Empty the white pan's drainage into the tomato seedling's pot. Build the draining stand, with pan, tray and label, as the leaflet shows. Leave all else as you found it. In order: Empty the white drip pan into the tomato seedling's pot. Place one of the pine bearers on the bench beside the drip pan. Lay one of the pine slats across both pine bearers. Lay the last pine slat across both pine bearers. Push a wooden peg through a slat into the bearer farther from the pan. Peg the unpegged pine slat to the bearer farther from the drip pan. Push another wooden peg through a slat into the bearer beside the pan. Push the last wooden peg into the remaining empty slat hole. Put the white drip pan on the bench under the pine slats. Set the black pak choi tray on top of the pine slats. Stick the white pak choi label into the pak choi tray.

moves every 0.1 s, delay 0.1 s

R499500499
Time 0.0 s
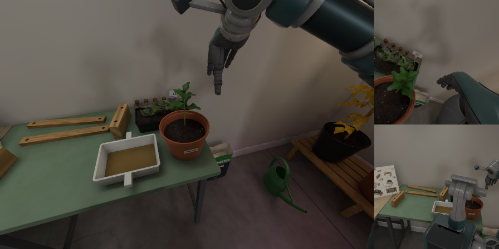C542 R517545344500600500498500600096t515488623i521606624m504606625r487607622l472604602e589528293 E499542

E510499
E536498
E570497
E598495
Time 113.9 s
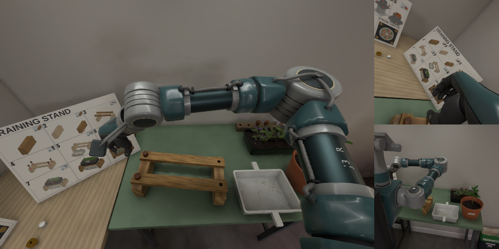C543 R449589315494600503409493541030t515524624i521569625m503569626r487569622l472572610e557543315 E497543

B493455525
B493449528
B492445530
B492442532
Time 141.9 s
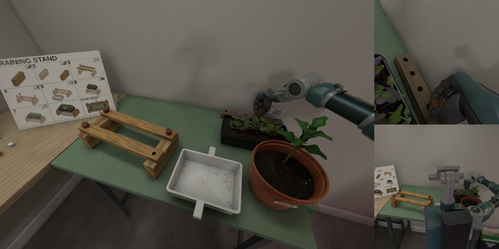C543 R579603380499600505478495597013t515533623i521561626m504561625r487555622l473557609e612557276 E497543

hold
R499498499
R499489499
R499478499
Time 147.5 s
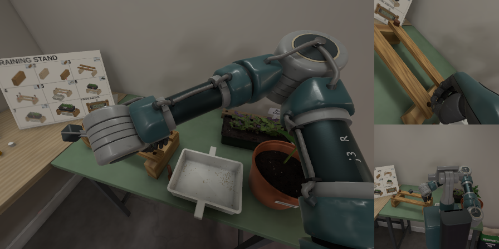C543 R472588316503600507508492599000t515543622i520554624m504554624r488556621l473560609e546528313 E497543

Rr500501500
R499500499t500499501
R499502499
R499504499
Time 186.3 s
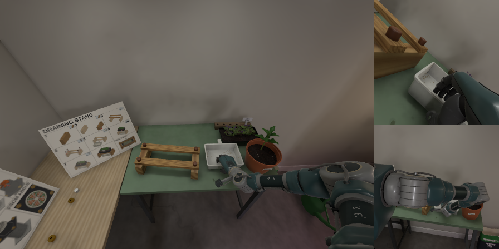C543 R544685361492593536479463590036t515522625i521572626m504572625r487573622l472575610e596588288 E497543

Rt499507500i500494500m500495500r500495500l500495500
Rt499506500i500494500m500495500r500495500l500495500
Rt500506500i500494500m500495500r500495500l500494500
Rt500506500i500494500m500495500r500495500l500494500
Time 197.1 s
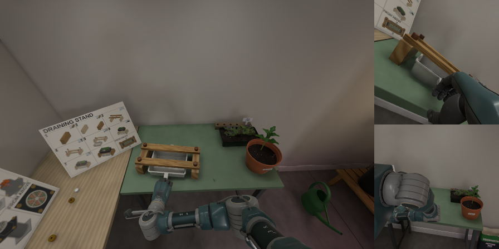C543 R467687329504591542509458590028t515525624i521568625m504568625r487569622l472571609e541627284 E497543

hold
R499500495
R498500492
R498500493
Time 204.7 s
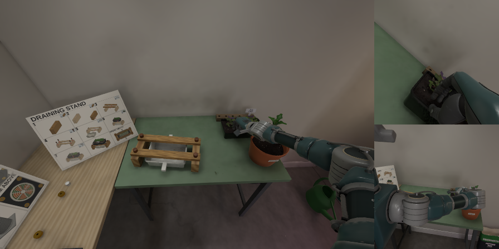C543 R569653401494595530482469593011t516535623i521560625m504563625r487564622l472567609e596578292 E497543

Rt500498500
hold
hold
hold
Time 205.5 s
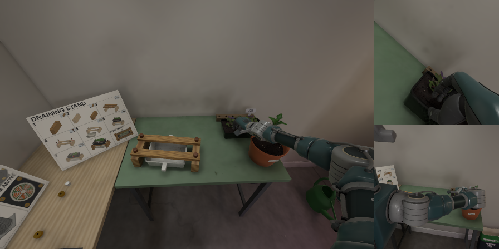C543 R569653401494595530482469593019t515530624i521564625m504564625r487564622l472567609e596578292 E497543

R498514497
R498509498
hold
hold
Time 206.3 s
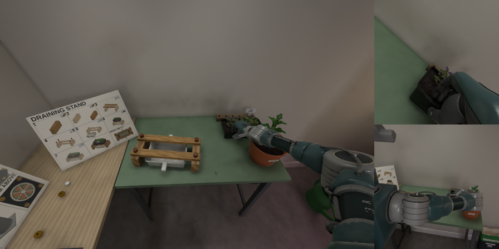C543 R569659400494595530482469593018t515531624i521563625m504564625r487563622l472565609e594582293 E497543

Rt500504500i500495500m500494500r500494500l500494500
Rt500504500i500495500m500494500r500494500l500494500
Rt500504500i500494500m500493499r500494500l500494500
Rt500504500i500500499m500493499r500495500
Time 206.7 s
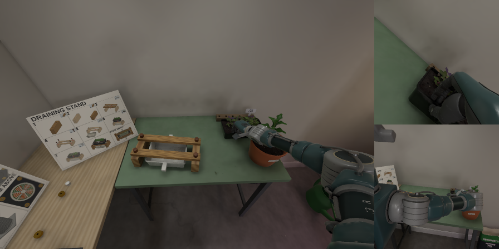C543 R569659401494595531482469593007t515537624i521557626m504560626r487555622l472557610e594582293 E497543

Rt500504500m500493499
Rt500501500i500497499m500498499r500497499l500498500
Rt501514494i499489497m500495497r501496498l500498500
Rt503527486i499482493m501492495r501495498
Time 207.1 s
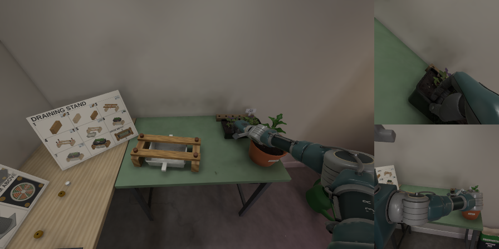C543 R569658401494595531482468593002t515539625i521557625m504556626r487552622l472553610e594582293 E497543

Rt505536480i498478490m501490495r501493497
Rt505534481i498478490
R493502497499501500500t504533481l500499500
R486502498499504500500i497477489r502492497
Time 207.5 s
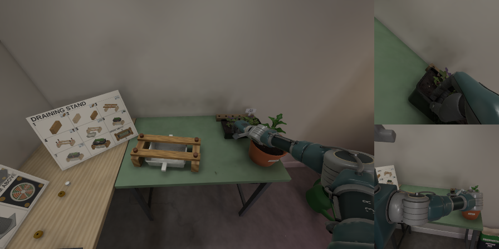C543 R569658401494595531482469593000t516542623i522555626m504553624r487551622l472551610e594582293 E497543

R478502499499507500500m500492496
R473501501500509500500
R469501503500510500500
R469501503500511500500
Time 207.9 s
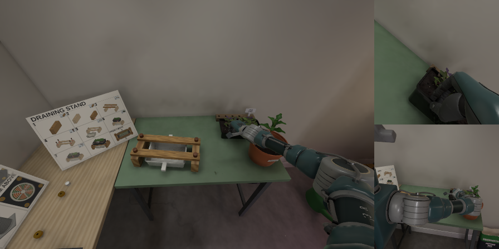C543 R562658401496595531490469595000t516542623i522554626m504553624r487550622l472550610e592589291 E497543

R468501503500510500500m501494497
R468501503500510500500
R468501503500509500500
R471501502500508500500
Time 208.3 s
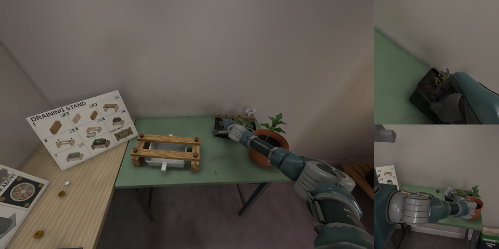C543 R551658403501595531503469595000t516542623i522554626m504553624r487550622l472550610e585597293 E497543

R479501501500505500500
R488501499
hold
R497501498500500500500i497476488
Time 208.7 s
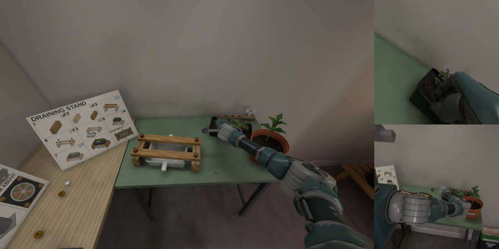C543 R544658404504595531511469595000t516542623i522555626m504553624r487550622l472550610e579600295 E497543

hold
hold
Rt501517493i498487495m500497499r501496498
Rt501500500i501500500m500499500r500499500
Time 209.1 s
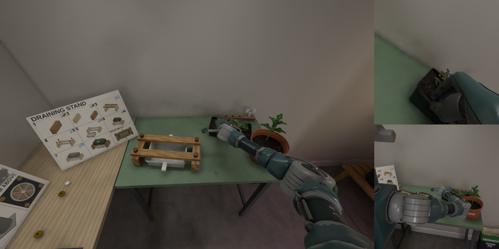C543 R544658404504595531511469594000t516542623i522555626m504553624r487550622l472550610e579600295 E497543

Rt500499500i501501500m500501500r500501500l500501500
Rt500499500i501501500m500502500r500502500l500502500
Rt500499500i500502500m500503500r500502500l500503500
R498500499t500498500i500502500m500503500r500503500l500504500
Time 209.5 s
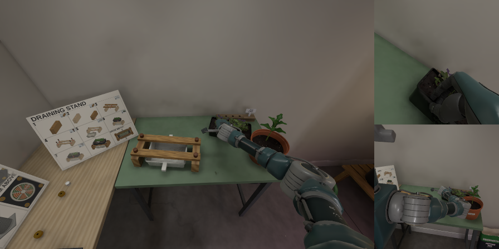C543 R543658404504595531511469595001t516540624i522557626m504554625r487552622l473551610e579600295 E497543

Rt499492500i500508499m500509500r500510499l500509500
Rt499492500i499508498r501508499l500513500
Ri499506499m500505501r500509499l500510500
Rt500497501i499501500r500504500
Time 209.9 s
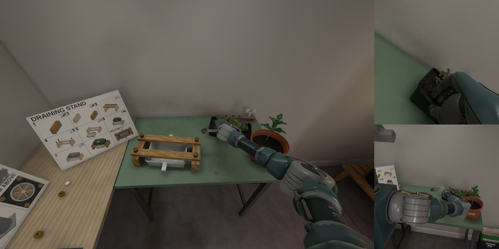C543 R543659404503595530511469595014t515534624i522564625m504562625r488560622l473561610e579600295 E497543

Ri500498500
Rt500499500i500498500
hold
hold
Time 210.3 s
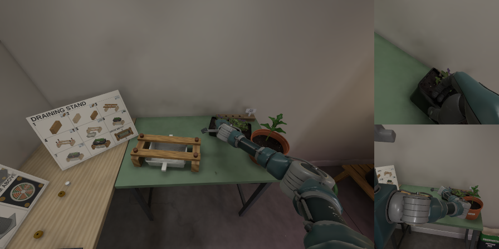C543 R543659404503595530511469595018t515531625i521564625m504564626r488564622l473566610e579600295 E497543

hold
hold
hold
R500498499
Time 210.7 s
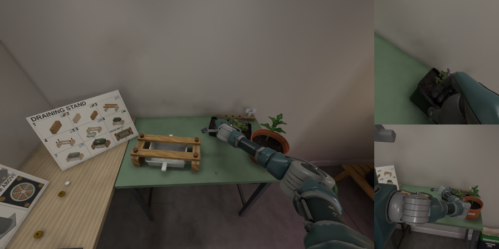C543 R543659404503595530511469595018t515530624i521564625m504564626r488564622l473566610e579600295 E497543

hold
hold
hold
R500491499501500500500t500496500i500503500m500503499r500504500l500504500
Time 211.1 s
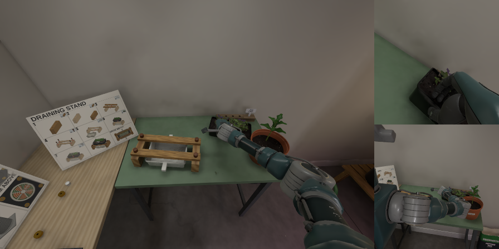C543 R543658404503595530511469595018t515530624i521564625m504564626r488564622l473566610e579600295 E497543

R501483498502500500500t500494500i500506500m500506499r500506500l500506500e508492500
R507479496507501499500m500505500
R513483492512501498500
R517489489516501498500
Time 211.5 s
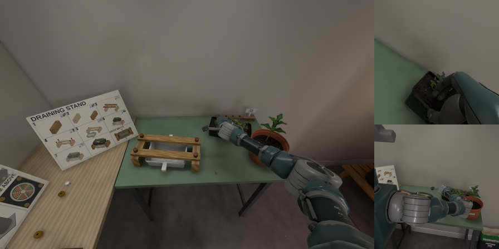C543 R545653404504594535511465593028t515525624i521569625m504568625r488569622l473571610e583598294 E497543

R519494489517501498500
R519497489518502498500
R518498490518502497500
R517502490518501497500e504518479
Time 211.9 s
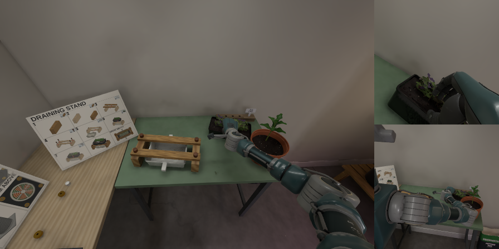C543 R553649401508583555512444582030t515525624i521570625m504569625r487570622l473572610e589604285 E497543

R516506490516501497500
R511513492511500498500
R505517496
R500512498
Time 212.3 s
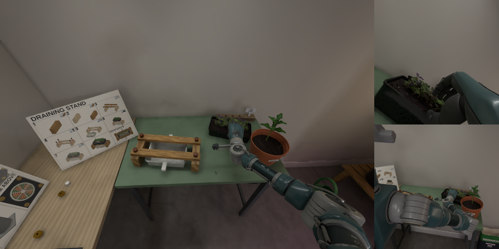C543 R559651398511569571511428568030t515525624i521570625m504569625r487570622l473572610e589610277 E497543

R499504499
hold
hold
R499499499
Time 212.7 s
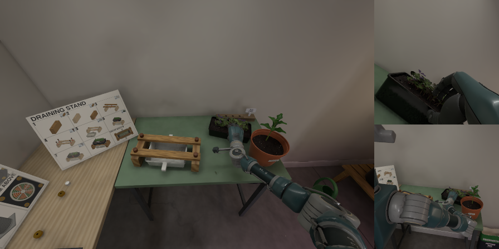C543 R560654398511569572510427568030t515525624i521570625m504569625r487570622l473572610e588612277 E497543

R499500500
R500502502
R501505504
R501509504
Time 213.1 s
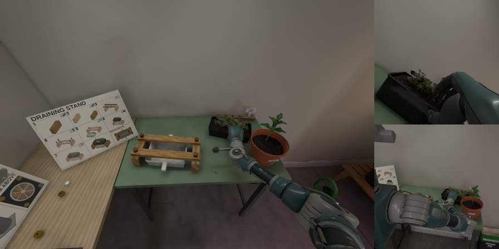C543 R560655399511569572510427568030t515525624i521570625m504569625r487570622l473572610e588612277 E497543

R500512502
R500512499
R500510498
R499506499
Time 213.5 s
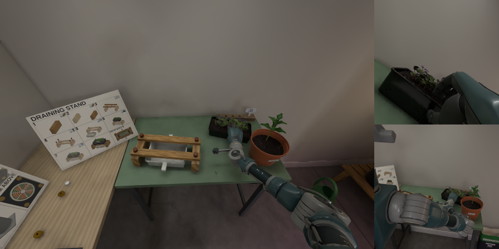C543 R561659400511569572510427568030t515525624i521570625m504569625r487570622l473572610e585614278 E497543

hold
R499499499
hold
Rt500502500i500498500m500497500r500497500l500498500
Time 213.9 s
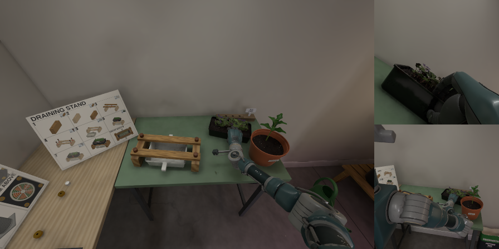C543 R561661400511569572510427568030t515525624i521570625m504569625r487570622l473572610e584615278 E497543

Rt500505500i500496500m500495500r500495500l500495500
Ri500496500m500495500r500495500
Rt500504500i500496500m500495500r500495500l500495500
Rt500503500i500496500m500499500r500495500l500495500
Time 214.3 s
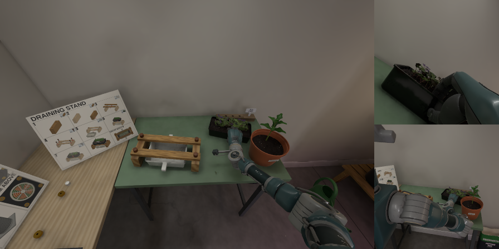C543 R561661400511569572510427568022t515528624i521566625m504565625r488565622l473568610e584615278 E497543

Rt500503500i500496500r500495500l500494500
Rt500503500i500496500m500500499r500495500l500494500
Rt500503500i500501500r500495500l500494500
Rt500504500i500501500r500499500l500494500
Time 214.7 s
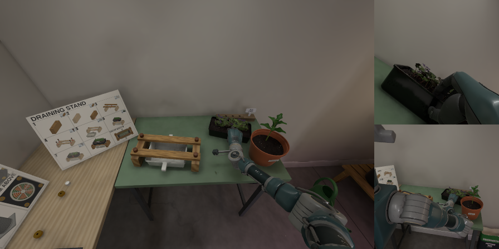C543 R561661400511568572510427568017t515532624i521563625m504564625r487560622l473561610e584615278 E497543

Rt500506499i499496499m500499500r500498499l500501500
Rt500506498m500498500
Ri500494499l500501499
Rt500506498m500498500
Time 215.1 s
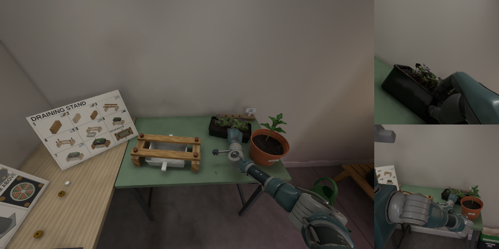C543 R561661400511568572510427568014t515534624i521562625m504564625r487559622l473559610e584615278 E497543

hold
Rt500505499m500498499
R499499499
R499497499
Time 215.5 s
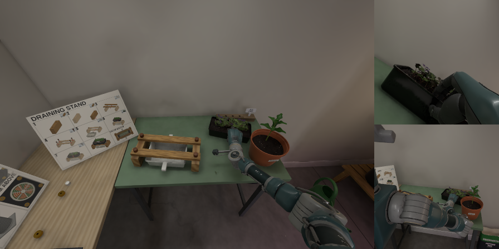C543 R561661400511568572510427568013t515535624i521561625m504563625r487559622l473558609e584615278 E497543

R499495500
Rm500499500
Rt500505498
Rt501505498m500499500
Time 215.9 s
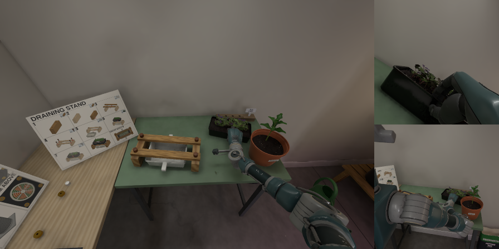C543 R561660400511569572510427568009t515536624i521559625m504561624r487557621l473558609e584614278 E497543

Rt501506498i500497499m500499500
Rt501507498m500499500
Rt500507498i499496499m500499500r500499500
Rt500508498i499495499m500499500
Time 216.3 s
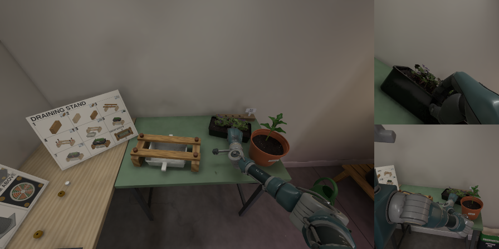C543 R561660400511569572510427568007t516537623i521558625m504560624r487557621l473558609e584614278 E497543

Rt500509497
Rt501510497i500493498m500498500r500499500
Rt501511496i500492497m500498499
Rt501512496m500497499r500498500
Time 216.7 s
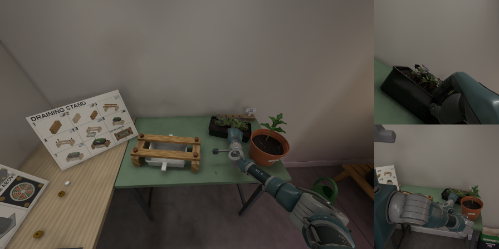C543 R561660400511569572510427568005t515538623i521558625m504559624r487556621l473558609e584614278 E497543

R499498499501500500500t501513495i500491496
Rt501514495
Rt502516494i499490496r501497499
Rm500498500
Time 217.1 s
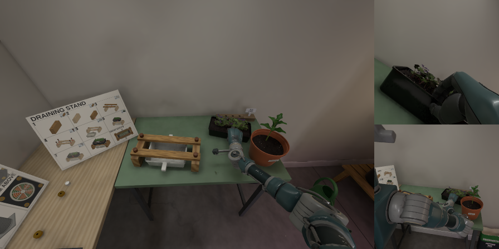C543 R561660400511568572510427568004t515539623i521557625m504557624r487555622l473558609e584614278 E497543

R499498498t502517493i499489496m500497499
Rt502518493i499488496
Rt502520492m500496498
Rt502521491i499487495
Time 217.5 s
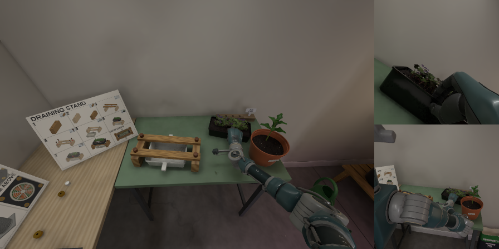C543 R561660400511568572510427568003t515539623i521557625m504557624r488555622l473558609e584614278 E497543

Rt502522491i500486495m500495498r500497498
Rt503523490i500485494r500496498
hold
Rt503525488i499483493m501493497l500499500
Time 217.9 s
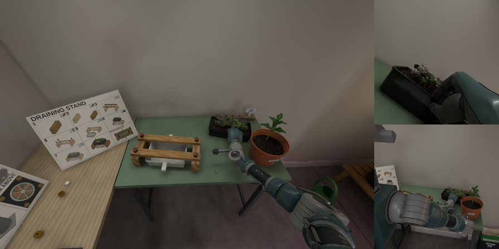C543 R561660400511568572510427568002t515540623i521557625m504557624r488555621l473558609e584614278 E497543

hold
Rt503527487i499482492
hold
Rt503529486i498481492m500492497l500499500
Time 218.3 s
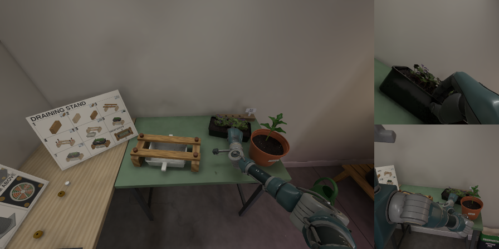C543 R561660400511569572511427568002t516540623i522557625m504557624r487555621l473558609e584614278 E497543

hold
Rt502530484i496481491m500492496r501495498
Rt502531483i494480490l500499500
Rt501532483i493480490
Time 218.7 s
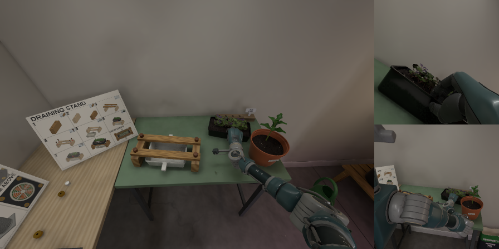C543 R561659400511569572511427568002t518540623i526556625m504556624r487555622l473557609e584614278 E497543

hold
hold
R499490499i494479490m501491496r501493497l500499500
R499479499
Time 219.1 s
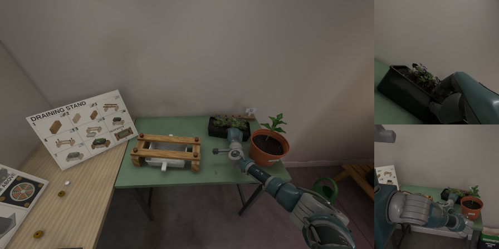C543 R561660400511569572511427568001t517540623i525556625m504556624r488556622l473556609e584614278 E497543

R500463500e515486500
R500453499e518481501
R500448499e518480501
R498449499e515481502
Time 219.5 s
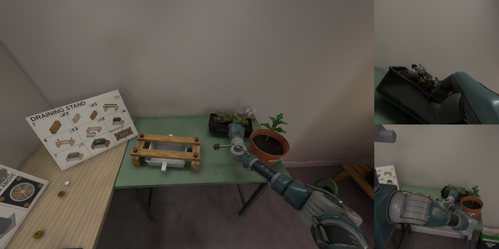C543 R561648400511569571511428568001t517540623i525556625m505556624r488555622l473555609e590609277 E497543

R497450499e514482503
R493454496e511483503
R481464490502499500500e506490502
R467475483502498500500e500498502
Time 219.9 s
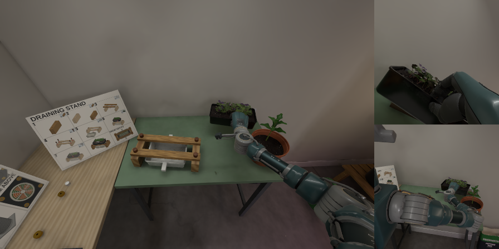C543 R559630399511569571510428569001t517540623i525556625m505555624r488555622l473555609e596602278 E497543

R457488478501497500500e495506502
R454493477501497500500e491510502
R454497477502497500500e489511503
R455498477502497499500i495478489l500499500e487512503
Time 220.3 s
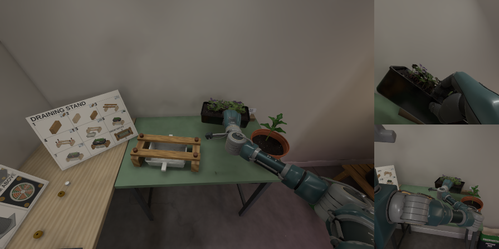C543 R544624391508569571508428569001t517540623i525556625m505555624r488555622l473555609e595602279 E497543

R455498476502497499500e485513504
R454498476501497500500e483514505
R454497476e482514506
R455497476502497500500e480514505
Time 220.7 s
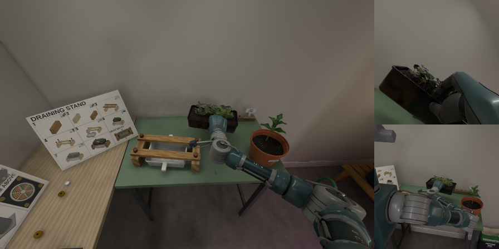C543 R526624382506569572505428569001t516540623i521556625m505555624r488554622l473554609e589607280 E497543

R455498476502497500500e478514505
R454498476501497500500e476514505
R454498477501497500500e474514506
R454497477502497500500e473513506
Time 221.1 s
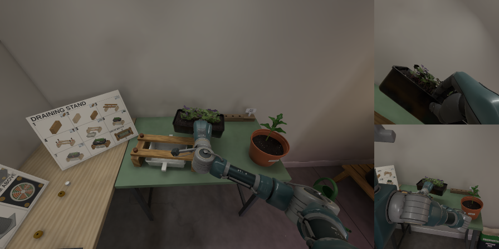C543 R508624373503569572503428569001t516540623i521557625m505555624r488554622l473554609e580613283 E497543

R455498476502497499500e472513505
R455497476502497499500t502531484i499478490m500492495l500499500e470513505
R454498476502497500500e468512504
R455499477502497500500e468511503
